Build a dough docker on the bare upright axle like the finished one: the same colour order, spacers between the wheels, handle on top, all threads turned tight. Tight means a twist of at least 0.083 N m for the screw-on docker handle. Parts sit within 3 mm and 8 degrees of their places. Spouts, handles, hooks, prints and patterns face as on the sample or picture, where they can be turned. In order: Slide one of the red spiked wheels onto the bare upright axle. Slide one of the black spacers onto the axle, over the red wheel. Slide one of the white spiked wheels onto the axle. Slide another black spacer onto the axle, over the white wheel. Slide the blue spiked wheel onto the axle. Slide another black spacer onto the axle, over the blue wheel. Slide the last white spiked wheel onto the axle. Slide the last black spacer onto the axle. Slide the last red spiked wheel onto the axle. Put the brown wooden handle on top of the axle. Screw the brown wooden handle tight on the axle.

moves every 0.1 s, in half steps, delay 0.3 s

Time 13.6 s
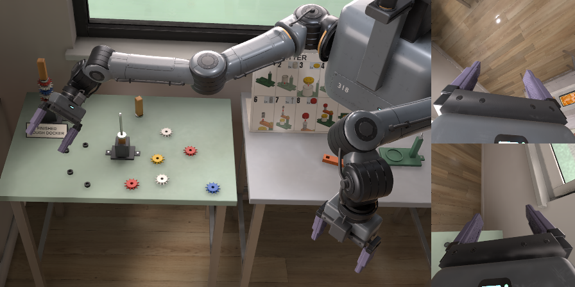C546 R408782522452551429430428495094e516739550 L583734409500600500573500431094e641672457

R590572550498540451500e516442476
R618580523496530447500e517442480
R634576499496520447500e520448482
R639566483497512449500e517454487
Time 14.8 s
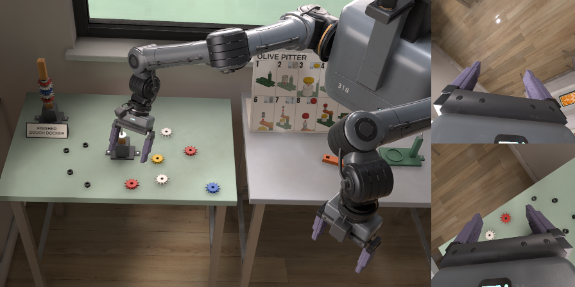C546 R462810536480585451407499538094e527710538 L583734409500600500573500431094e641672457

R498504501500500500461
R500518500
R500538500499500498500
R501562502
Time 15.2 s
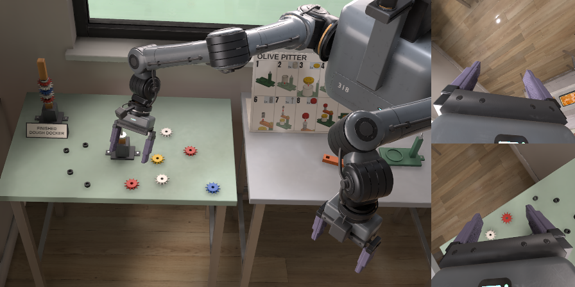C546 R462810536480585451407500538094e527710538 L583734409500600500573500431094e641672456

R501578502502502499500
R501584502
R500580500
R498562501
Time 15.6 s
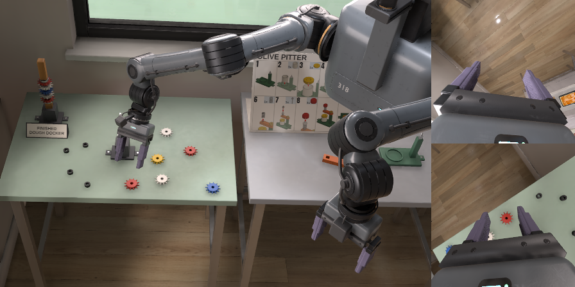C546 R462821536481585451407501538055e525715538 L583734409500600500573500431094e641672456

R500542500e503544497
R500520500e507530494
R502506499
hold
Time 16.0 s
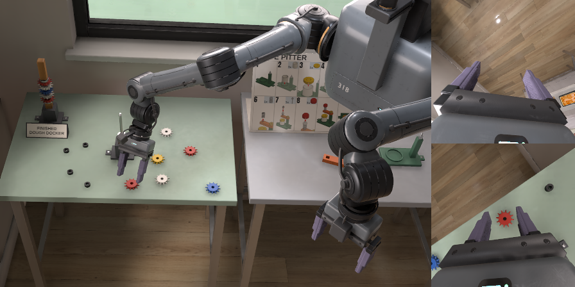C546 R462836536480586452408500539055e523727540 L583734409500600500573500431094e641672456

hold
R500516500
R500530500
R502528501
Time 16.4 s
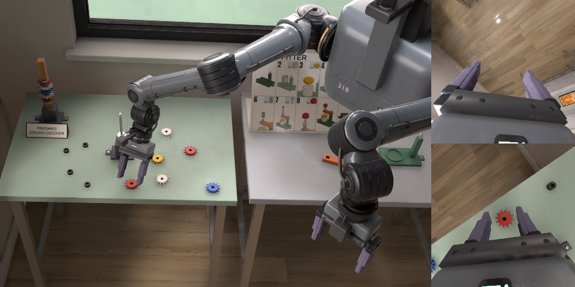C546 R462838536480586452408500539055e524731539 L583734409500600500573500431094e641672457

R501518502
R498508501
hold
hold
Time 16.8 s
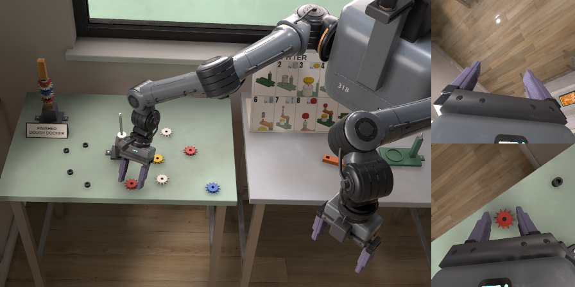C546 R462843536480586452408500538055e523734540 L583734409500600500573500431094e641672457

R500500500500500500472
R500500500
hold
hold
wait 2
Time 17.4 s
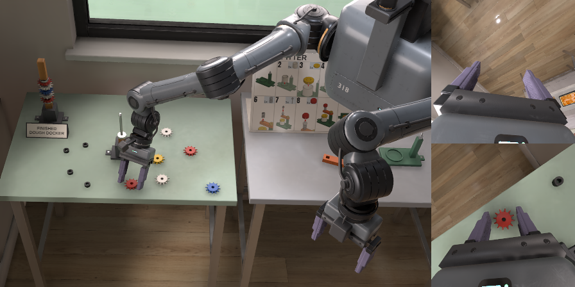C546 R462844536480585452408500538051e523735540 L583734409500600500573500431094e641672457

hold
hold
R502476499500504500504
R500448500500508500500
R496418499500516500500
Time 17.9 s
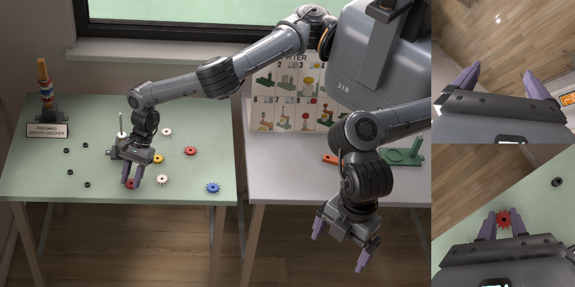C546 R462843536480585452408500539032e523735540 L583734409500600500573500431094e641672457

R496402501500524500500
R495396504500530500500
R494402508499534498500e539418478
R490414522500536500500e532428488
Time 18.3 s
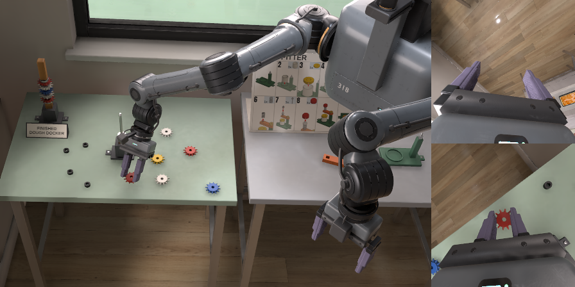C546 R462833536477585453411500545032e526727536 L583734409500600500573500431094e641672457

R486426536500536500500
R480438552502536499500
R477446563502536499500
R474456575500538500500
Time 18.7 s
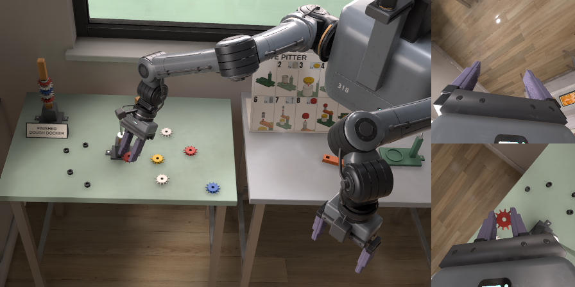C546 R460811539466585460425500566032e534709531 L583734409500600500573500431094e641672457

R474464581500536500500
R473470583500536500500
R474478579500534500500
R481498560502526499500e486496515
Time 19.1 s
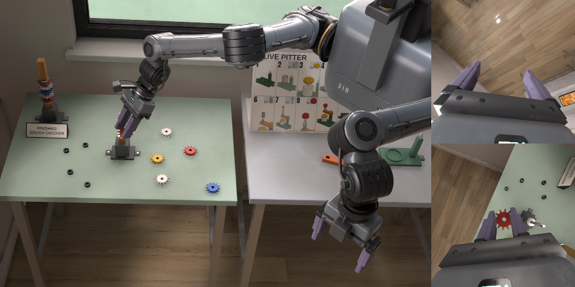C546 R456799552456585472446500584032e536701533 L583734409500600500573500431094e641672457

R489514539502516501500
R495514518501508502500
hold
hold
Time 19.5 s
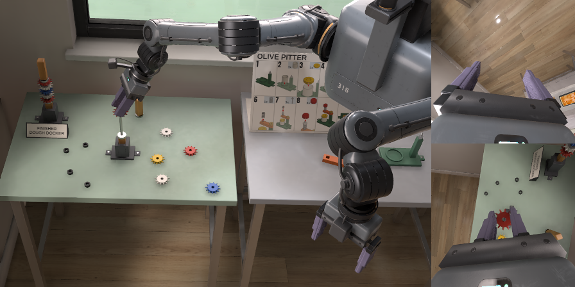C546 R451795569451586483468500595032e532699537 L583734409500600500573500431094e641672457

hold
R500508500
R500516500
R499522498
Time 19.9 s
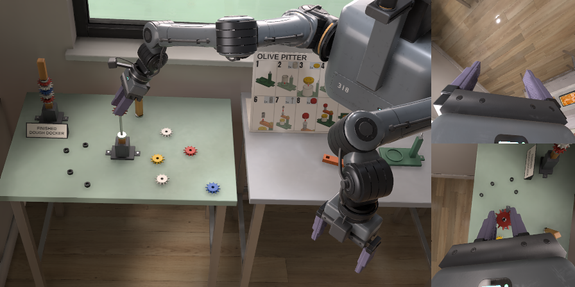C546 R450797571450585485471500596032e531700537 L583734409500600500573500431094e641672457

R499528498
R500544500
R500562500
R502574499
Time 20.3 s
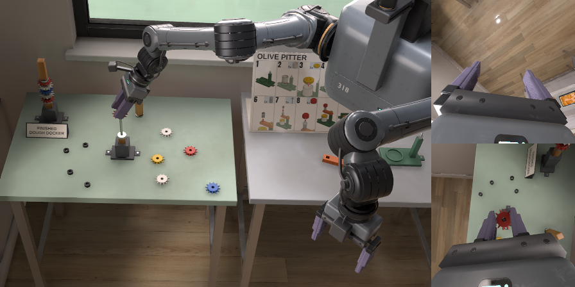C546 R450801571450585485471500596032e531702537 L583734409500600500573500431094e641672457

R502574499
R501556502
R501532502e493516504
R500512500
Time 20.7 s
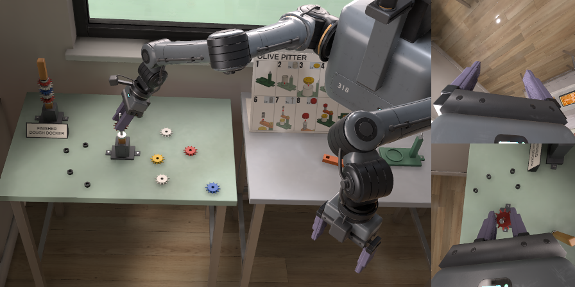C546 R450815571450585485471500596032e528710537 L583734409500600500573500431094e641672457

hold
hold
R500500500499500498515
hold
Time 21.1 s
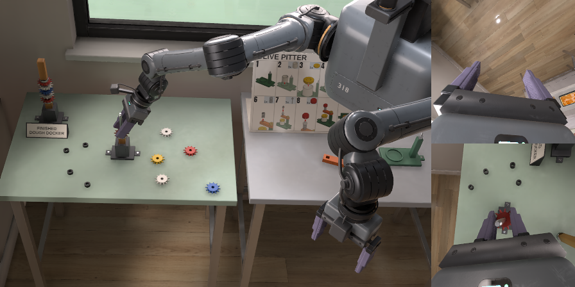C546 R450821571450585485471500596032e526716538 L583734409500600500573500431094e641672457

hold
hold
hold
hold
R500496500
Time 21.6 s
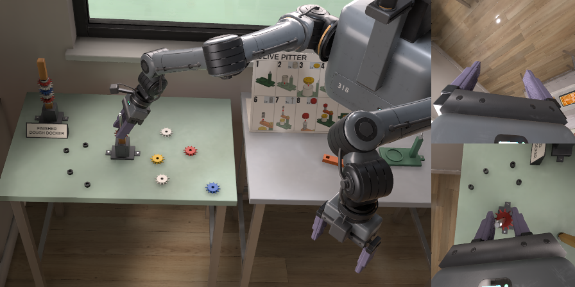C546 R450821571451586485471500596046e525716538 L583734409500600500573500431094e641672457

R500474500
R498448499
R491422498501500502500
R479410500501498502500
R449434499499494504500
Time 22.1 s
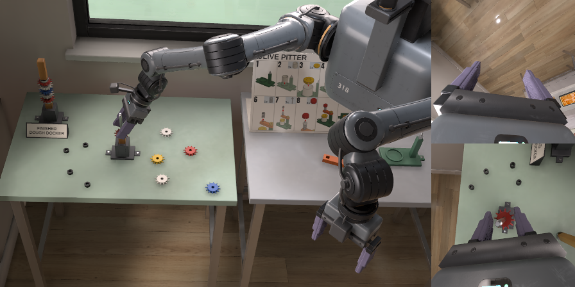C546 R450819571451586485471500596047e526714538 L583734409500600500573500431094e641672457

R420472499498490507486
R406512501496490507500e448524555
R404536500497488509500e443544561
R403548498497488509500
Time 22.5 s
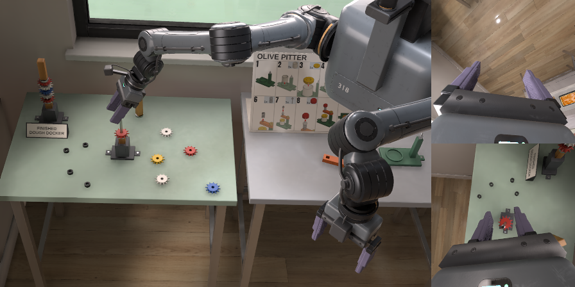C546 R444802570449584484469500595047e527705539 L583734409500600500573500431094e641672457

R405554497495488510500
R412564499495490510500
R425576500496492507500
R446588500497494505500
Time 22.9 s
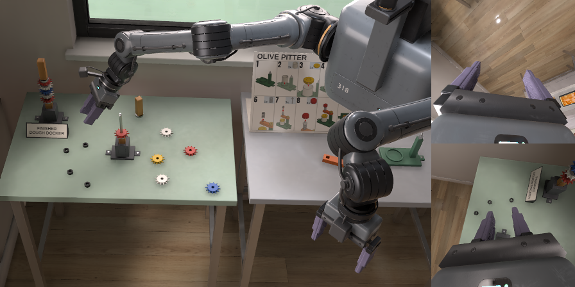C546 R423808570446581477461500592033e516714552 L583734409500600500573500431094e641673457

R465594500497496505500e488604558
R483582499e502590535
R496562499e506566521
R499532498
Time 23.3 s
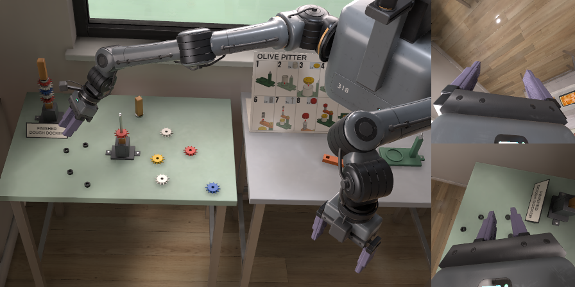C546 R407824570444578472455500589033e507734568 L583734409500600500573500431094e641673457

hold
R499502498
hold
hold
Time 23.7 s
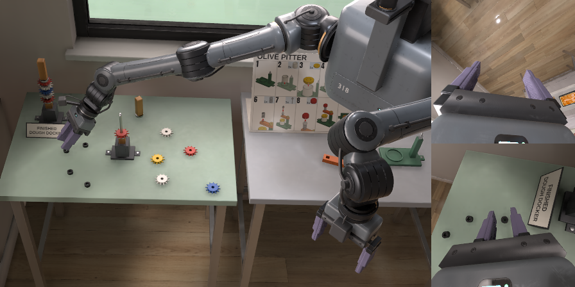C546 R404837570443577471454500589033e508748574 L583734409500600500573500431094e641673457

R500518500
R500534500
R501532502
R500520500e505524511
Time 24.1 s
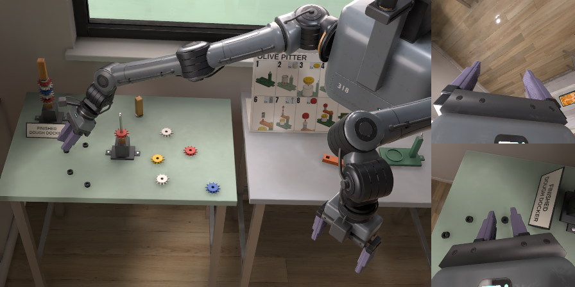C546 R404837570443577470454500589033e508748574 L583734409500600500573500431094e641673457

Re504514501
hold
hold
R501500502500500500481
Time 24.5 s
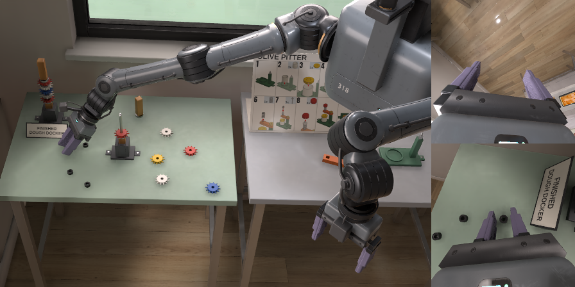C546 R404843570443577471454500589033e509754577 L583734409500600500573500431094e641672457

R500500500
hold
hold
hold
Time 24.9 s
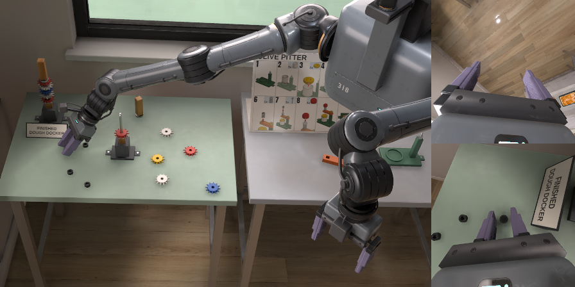C546 R404844570443577470454500589033e509754577 L583734409500600500573500431094e641672457

hold
hold
R500500500500500500495
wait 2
R500476500500500500504
R500446500
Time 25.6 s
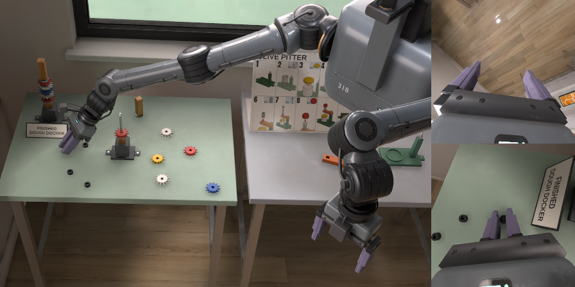C546 R404844570443577470454500589017e509754577 L583734409500600500573500431094e641672457

R498418499
R499402498
R504396501
R515398502
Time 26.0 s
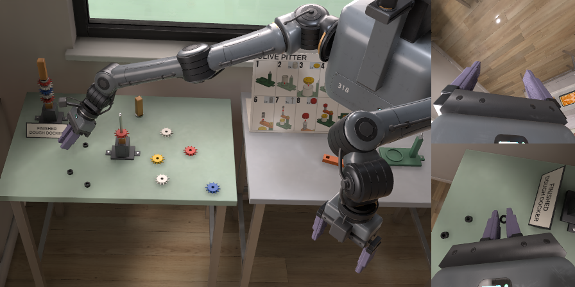C546 R404836570443576470454500589017e509750573 L583734409500600500573500431094e641672457

R535406500
R556416500
R577436500
R592454499
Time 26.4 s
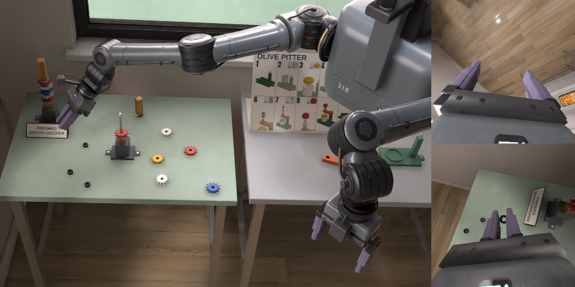C546 R407813570443576470454500589017e509734563 L583734409500600500573500431094e641672457

R600464499
R602470500e546464444
R602476500
R599484502
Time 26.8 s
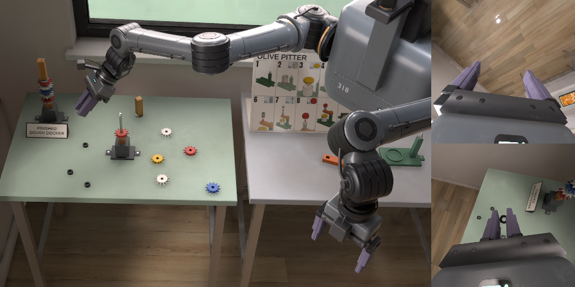C546 R425800570442576471454500589017e517722548 L583734409500600500573500431094e641672457

R575504500
R548518500
R523516499
R506508500
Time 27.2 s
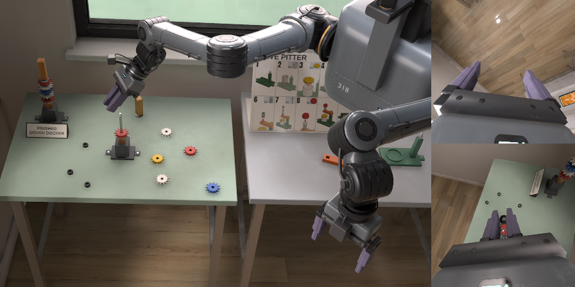C546 R446795570442576471455500589017e527715537 L583734409500600500573500431094e641672457

hold
hold
R501508502
R501516502
